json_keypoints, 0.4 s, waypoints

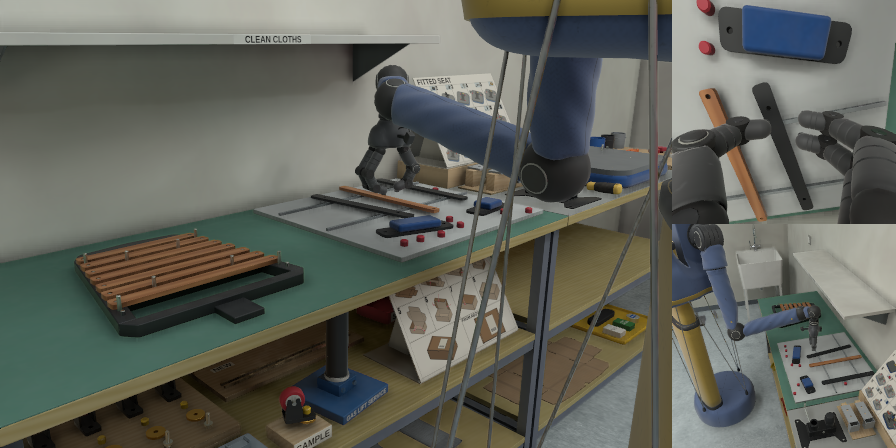R 433 -698 842, 0 1 -100, 69 72 1, 30, tips 0 -27 158, 15 25 160, -15 26 160. Base. Camera 82 763 1199, 30 -91 -28, -95 -32 0
{"arm": {"points": [432.2, -698.7, 961.9, 415.4, -715.7, 841.7, 449.9, -679.8, 842.2], "thumb": [0.0, -26.7, 158.4], "index": [15.2, 25.5, 160.0], "middle": [-15.2, 25.6, 160.0]}, "base": [0.0, 0.0, 0.000]}

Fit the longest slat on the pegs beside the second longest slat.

{"arm": {"points": [398.9, -810.9, 958.6, 386.7, -832.4, 838.6, 411.0, -789.0, 838.6], "thumb": [0.0, -26.8, 158.4], "index": [15.2, 26.0, 160.2], "middle": [-15.2, 26.1, 160.2]}}
